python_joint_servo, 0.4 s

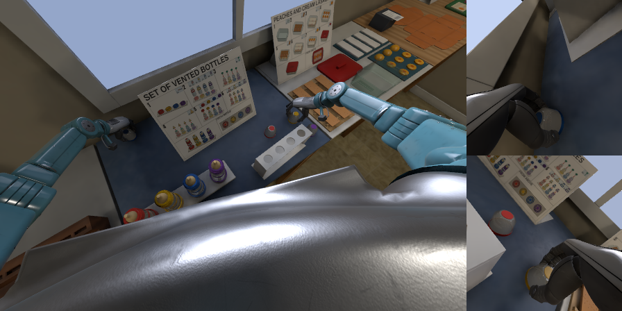R joints 39 50 -53 53 104 -39 -61, 499 -424 25, 0 0 -100, 82 57 0, 39, tips 15 20 124, 22 74 125, 4 75 125. L joints 48 32 -55 42 77 -31 -47, 597 351 24, 12 17 -98, -83 56 0, 39, tips 15 -19 124, 21 -74 125, 4 -73 125. Torso joints 413. Base. Camera 95 -15 647, 41 -10 -91, -25 -97 0
right.servo_j([0.676, 0.868, -0.922, 0.923, 1.817, -0.688, -1.064])
right.gripper.move(0.039)
right.move_thumb(0.015, 0.020, 0.124)
right.move_index(0.022, 0.074, 0.125)
right.move_middle(0.004, 0.075, 0.125)
left.servo_j([0.846, 0.562, -0.955, 0.730, 1.350, -0.548, -0.814])
left.gripper.move(0.039)
left.move_thumb(0.015, -0.019, 0.124)
left.move_index(0.021, -0.074, 0.125)
left.move_middle(0.004, -0.073, 0.125)
torso.move(0.413)
base.move(0.000, 0.000, 0.000)

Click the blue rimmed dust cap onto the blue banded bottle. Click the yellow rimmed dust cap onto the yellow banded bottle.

right.servo_j([0.723, 1.032, -1.068, 1.327, 1.590, -0.597, -0.595])
right.gripper.move(0.024)
right.move_thumb(0.017, 0.047, 0.116)
right.move_index(0.020, 0.055, 0.120)
right.move_middle(0.004, 0.064, 0.122)
left.servo_j([0.818, 0.788, -1.036, 1.207, 1.025, -0.627, -0.238])
left.gripper.move(0.024)
left.move_thumb(0.017, -0.047, 0.116)
left.move_index(0.020, -0.055, 0.121)
left.move_middle(0.005, -0.063, 0.122)
